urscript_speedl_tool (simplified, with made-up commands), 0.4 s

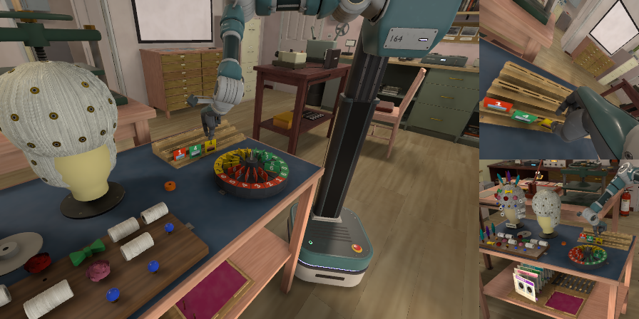R -100 337 756, -6 99 9, -48 -10 87, 5, tips 15 32 124, 15 62 126, 6 43 74, -10 40 66, -21 39 59. Base. Camera 414, 2 50 87, 100 -4 0

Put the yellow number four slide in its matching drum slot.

speedl(in_tool([-0.002, -0.004, 0.035, 0.00, 0.00, 0.00]), a=5)
rq_move(240)
set_thumb([0.000, 0.000, 0.000])
set_index([0.000, 0.000, 0.000])
set_middle([0.000, 0.000, 0.000])
set_ring([0.000, 0.000, 0.000])
set_little([0.000, 0.000, 0.000])
set_base([0.000, 0.000, 0.000])
